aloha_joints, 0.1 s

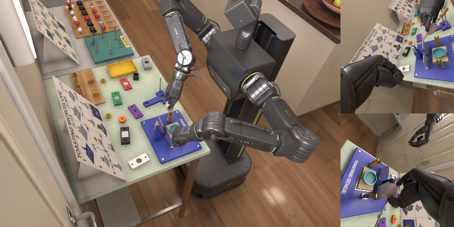R joints 138 16 -118 127 70 -42 62, 407 50 155, 31 -14 -94, 52 85 5, 18, tips 13 18 104, 13 60 105, 5 38 53, -9 36 47, -18 35 43. L joints 134 73 -117 109 115 -64 -15, 473 280 201, 0 0 -100, -67 74 0, 0, tips 12 -35 104, 20 -42 105, 5 -42 105, -8 -35 51, -18 -34 46. Torso joints 609. Base. Camera 803 759 1046, -32 -56 -76, -90 43 6
[2.330, 1.273, -2.044, 1.894, 2.013, -1.119, -0.269, 0.00, 0.012, -0.035, 0.104, 0.020, -0.042, 0.105, 0.005, -0.042, 0.105, -0.008, -0.035, 0.051, -0.018, -0.034, 0.046, 2.407, 0.280, -2.057, 2.224, 1.224, -0.742, 1.083, 0.22, 0.013, 0.018, 0.104, 0.013, 0.060, 0.105, 0.005, 0.038, 0.053, -0.009, 0.036, 0.047, -0.018, 0.035, 0.043, 0.609, 0.000, 0.000, 0.000]

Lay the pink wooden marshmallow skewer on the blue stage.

[2.329, 1.273, -2.044, 1.895, 2.012, -1.117, -0.269, 0.00, 0.013, -0.039, 0.103, 0.019, -0.039, 0.104, 0.005, -0.040, 0.104, -0.008, -0.035, 0.051, -0.017, -0.034, 0.046, 2.378, 0.269, -2.058, 2.167, 1.292, -0.582, 0.825, 0.03, 0.014, 0.029, 0.102, 0.014, 0.049, 0.103, 0.005, 0.038, 0.053, -0.009, 0.036, 0.047, -0.018, 0.034, 0.044, 0.610, 0.000, 0.000, 0.000]
